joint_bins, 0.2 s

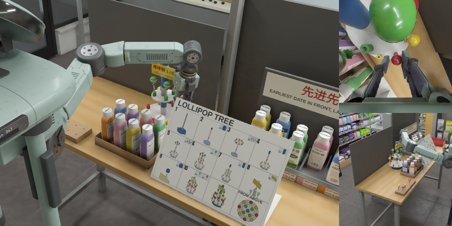R joints -18 108 92 78 80 98 -116, 789 -180 131, 7 17 -98, 83 -55 -3, 31. Torso joints 620. Base. Camera -383 -745 946, 74 39 -55, 49 -87 4

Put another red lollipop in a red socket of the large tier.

128 128 128 128 128 128 128 81 128 128 128 128
